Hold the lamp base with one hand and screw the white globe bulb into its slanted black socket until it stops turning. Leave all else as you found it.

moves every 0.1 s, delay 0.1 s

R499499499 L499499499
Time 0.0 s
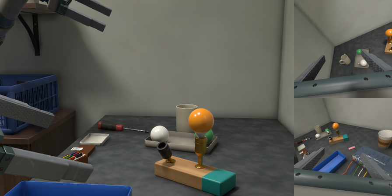C510 R469543373563543565555534424128e399561264 L468490529589543513495538408128e352500570

Re500492495
Re499479486
R499499500e499467480
Re499463479 L498498500
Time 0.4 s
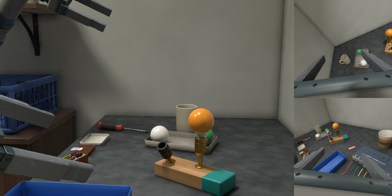C510 R469543373563543565555534424128e399558262 L468490529589544513495538408128e352501570

Re500462481
Re500463483
Re500464485
Re499466486
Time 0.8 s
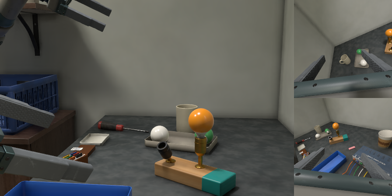C510 R469543373563542565555534424128e399545256 L468490529589544513495538408128e352500570

Re500467489
Re500469490
R499499499e500471491
Re501472494
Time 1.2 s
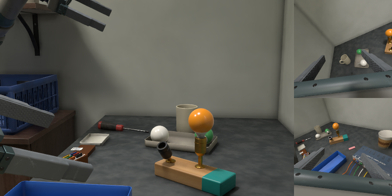C510 R469543373563542565555534424128e399533252 L468490529589543513495538408128e352500570

Re501472494
Re502472496 L499499499
Re502472497
Re502475498
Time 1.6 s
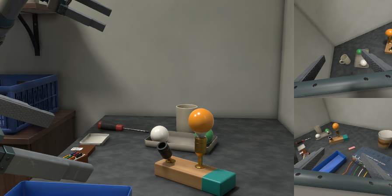C510 R469543373563542565555534424128e399523250 L468490529589544513495538408128e352500570

Re501476497
Re502475499
Re502475499
Re503475499
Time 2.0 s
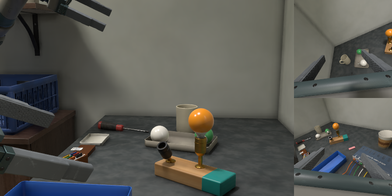C510 R469543373563542565555534424128e400515249 L468490529589543513495538408128e352500570

Re502477501
Re503475502
Re503474502
Re503475503 Le501500500
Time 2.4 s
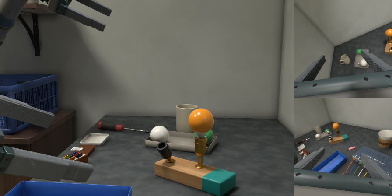C510 R469543373563542565555534424128e400506249 L468490529589544513495538408128e352501570

hold
hold
hold
hold
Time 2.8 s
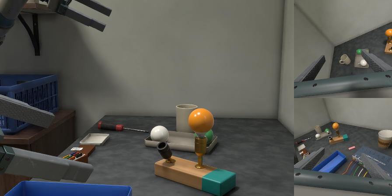C510 R469543373563543565555534424128e401500250 L468490529589544513495538408128e352500570

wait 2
L499501500
L501503500499499500500
L504507500497498501500
L506512500496498501500
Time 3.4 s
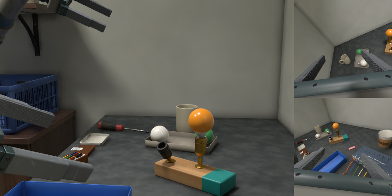C510 R469543373563543565555534424128e401500250 L468491529589544513496537407128e352500570

L509516501495497501500
L511520501494496502500
L513524500493496502500
L515528499492495503500
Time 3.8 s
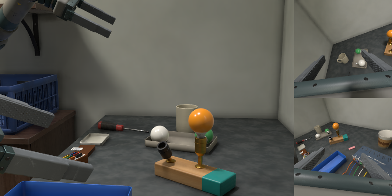C510 R469543373563543565555534424128e401500250 L472497529588546514499531405128e355502570

L516531498492495503500e517511499
L517535496491494503500
L519537495492494503500
L519540493492493503500
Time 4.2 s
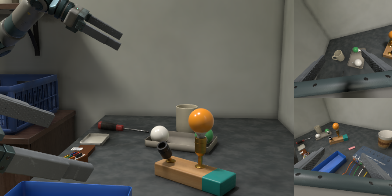C510 R469543373563543565555534424128e401500250 L478509529585551514504521402128e360506570

L520541492492493503500
L519542490492493503500e526514495
L519543489493493503500e521498497
Re500501501 L518542488494493503500e519484497
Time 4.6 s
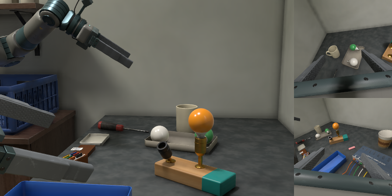C510 R469543373563543565555534424128e401500250 L486524526581556516511512401128e370515568

L517544486494493503500e524486495
L517547486494492503500e528492493
L516547486495492503500e529495493
L513543488497494503500e527498492
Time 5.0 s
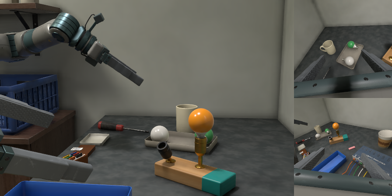C510 R469543373563543565555534424128e401500250 L492539522578560519520505402128e377511567

L510537490498494502500e524498493
L508533491499495501500e524496492
L507530492500495501500e522495493
L506527493500496500500e520495493
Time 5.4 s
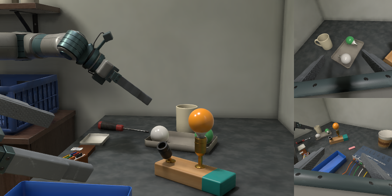C510 R469543373563543565555534424128e401500250 L496552518575562523527503404128e386510564

L505525495501496500500e520494493
Re501500501 L503522497501496500500e517493493
L503518499501496500500e516493493
L502515500501497499500e513495494
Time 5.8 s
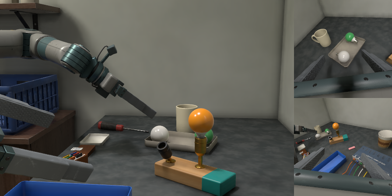C510 R469543373563543565555534424128e401500250 L498561517574562527532504405128e392508562

L502512500501498499500e511495494
L500510500501498499500e510494495
L500507501e509495495
L500504500501499500500
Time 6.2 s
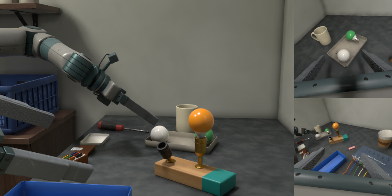C510 R469543373563543565555534424128e401500250 L499566517574560530535505406128e396506560

hold
L499501500
hold
hold
hold
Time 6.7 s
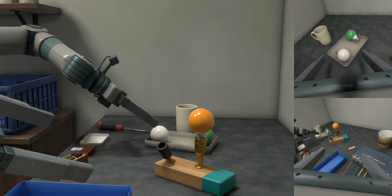C510 R469543373563543565555534424128e401500250 L499567517573560531535506407128e397505559

hold
L498498500
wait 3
L499499500500500500460
L501501500500500500460
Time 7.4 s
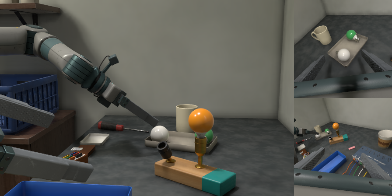C510 R469543373563543565555534424128e401500250 L499567517573560531535506407128e397505559

L504505502500500500460
L509513504500500500481
L514520507
L517525508
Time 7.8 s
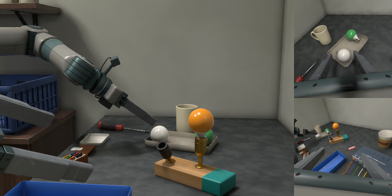C510 R469543373563543565555534424128e401500250 L501569518573561531535506407073e398506559

L518526509
L517523508
L515520507
L512515506e510505494
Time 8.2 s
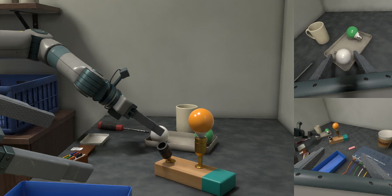C510 R469543373563543565555534424128e401500250 L507578521573561531535506407073e401509557

L510512504e510503494
L507507503e508502495
L504504502e505501497
L501501501
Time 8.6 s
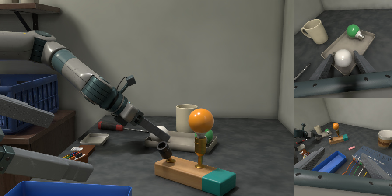C510 R469543373563543565555534424128e401500250 L511583522573561531535506407073e404511555

hold
hold
L499499500501500499479
hold
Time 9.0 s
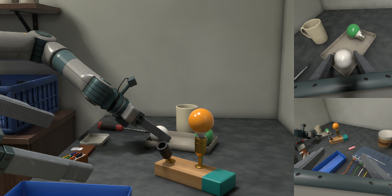C510 R469543373563543565555534424128e401499250 L512584523573560531535506407073e404511555

L499499500500500500500
hold
hold
L499499499500500500490
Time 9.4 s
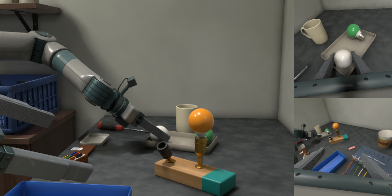C510 R469543373563543565555534424128e401499250 L512584523573560531535506407059e404511555

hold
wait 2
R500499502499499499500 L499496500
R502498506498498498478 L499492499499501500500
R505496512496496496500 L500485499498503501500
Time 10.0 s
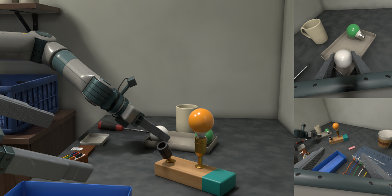C510 R469543373563543565556533424128e401499250 L512584523573560531535506407058e404511555

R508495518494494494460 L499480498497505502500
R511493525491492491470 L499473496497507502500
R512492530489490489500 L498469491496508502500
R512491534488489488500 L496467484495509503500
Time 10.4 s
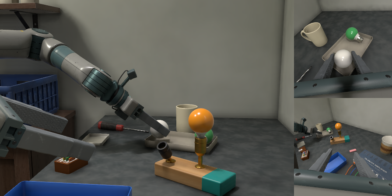C510 R472541379561543566563524426076e408496254 L512578522574563526530504405059e401508557

R510490535488488488500 L494468475494510503500
R508489536488488488500 L492470466494510504500e497483501
R505489536488488488500 L491472459494510504500e503485498
R504490536487488487500 L490474454495511504500e505484497
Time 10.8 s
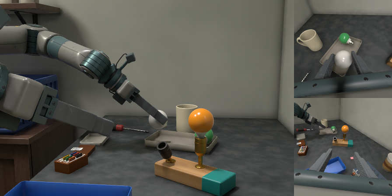C510 R476538392558544568575504434076e420488265 L510567514573567513519498402059e397503559

R503490536487488487500 L489476451495511504500e507487496
R503490536487488487500 L488476449494511503500e509487494
R503490535488488488500 L488476449494510503500e511487493
R504490535488488488500 L487476449494510504500e512485492
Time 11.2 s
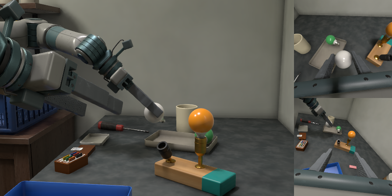C510 R478535405555547569583482447076e429478278 L507558498571570499507493400058e399498558

R505491535487488488500 L487476449494511504500
R507490535487488487500 L487476448494511504500
R508490535487488487500 L488475449494511504500
R508490535488488487500 L487475449494511503500
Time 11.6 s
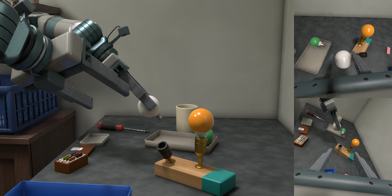C510 R480532417552550570585462464076e434465293 L503550480567573486494485401058e403494555

R508491535488488488500 L487475449494511503500e517485486
R508491534488488488500 L487476450495510503500e517484486
R507491532488489488500 L488477452495510504500e518485485
R506492528489490489500 L489480458495509503500e516487485
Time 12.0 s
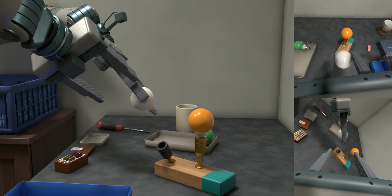C510 R484529430549553570582445484076e435453310 L498542463561574472483478404058e408488551

R505492523491492491500 L491483465496507503500e513491489
R504494517494494494500 L493487474497505502500e510494491
R502496511496496496500 L494490482498504501500
R501497505
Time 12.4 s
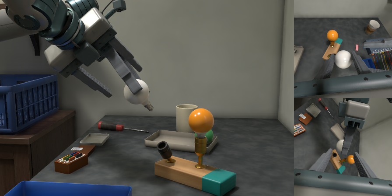C510 R486527439547555569576435499076e434444324 L495536450555575463475473407058e413485547

L498497495
hold
hold
hold
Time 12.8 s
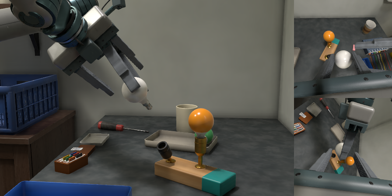C510 R486526441547556568575434502076e433443326 L495535447554574461473472408058e414484546

hold
hold
R498499498
R498498498
R498498498
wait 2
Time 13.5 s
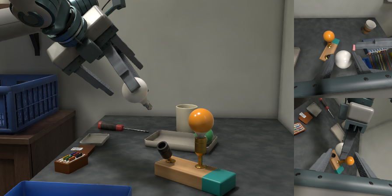C510 R486526441547556568575434502076e433443326 L495535447554574461473472408058e414484546

R500502502
R503505505501500501500
R506511511502501502500
R510516515502501503500
R512519518502501502500
